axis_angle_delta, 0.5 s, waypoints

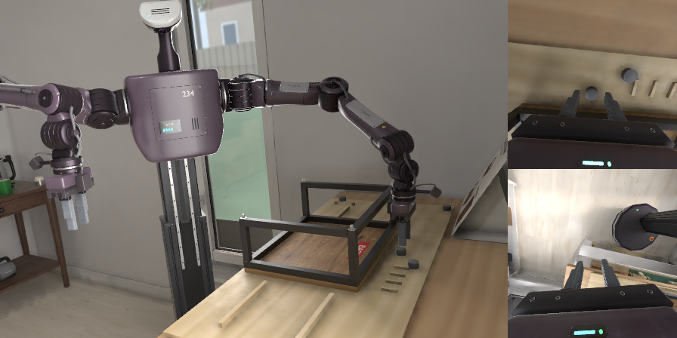R 411 -311 274, 0 0 -100, -85 52 0, 34. L 464 562 62, 0 0 -100, 65 -76 0, 46. Base. Camera 1460 -205 564, -93 30 -21, 33 94 -9

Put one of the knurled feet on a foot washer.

right position: 0.0 0.0 0.0
left position: -1.0 -0.8 -3.7
base: 0.0 0.0 0.0
